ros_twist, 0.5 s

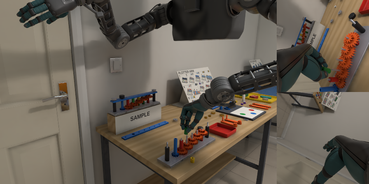R 744 -135 534, 53 -72 -44, 75 64 -15, 96, tips 15 -12 123, 21 106 124, 4 106 125, -13 107 122. L 289 129 111, 40 -15 -91, 35 94 0, 8, tips 15 -34 124, 24 -58 126, 6 -57 125, -10 -42 57. Base. Camera 923 579 451, -62 -75 -23, -77 64 -2

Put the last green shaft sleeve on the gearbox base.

right_twist: {linear: {x: 0.000, y: 0.000, z: 0.000}, angular: {x: 0.00, y: 0.00, z: 0.00}}
right_gripper: {position: 0.096}
right_thumb: {thumb_x: 0.000, thumb_y: 0.000, thumb_z: 0.000}
right_index: {index_x: 0.000, index_y: 0.000, index_z: 0.000}
right_middle: {middle_x: 0.000, middle_y: 0.000, middle_z: 0.000}
right_ring: {ring_x: 0.000, ring_y: 0.000, ring_z: 0.000}
left_twist: {linear: {x: -0.004, y: 0.004, z: -0.003}, angular: {x: -0.02, y: 0.13, z: 0.02}}
left_gripper: {position: 0.000}
left_thumb: {thumb_x: 0.000, thumb_y: 0.000, thumb_z: 0.000}
left_index: {index_x: 0.000, index_y: 0.000, index_z: 0.000}
left_middle: {middle_x: 0.000, middle_y: 0.000, middle_z: 0.000}
left_ring: {ring_x: 0.000, ring_y: 0.000, ring_z: 0.000}
cmd_vel: {linear: {x: 0.000, y: 0.000}, angular: {z: 0.000}}
